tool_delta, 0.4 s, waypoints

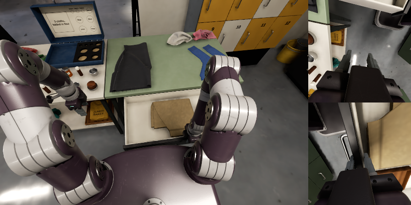R 202 806 253, 0 100 2, -14 -2 99, 28. L -359 619 347, 0 100 1, 15 1 -99, 50. Base. Head -8 58. Camera 883, 0 85 53, 100 0 0

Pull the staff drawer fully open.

R500497500501500500490 L500501499500500500500 B500500500
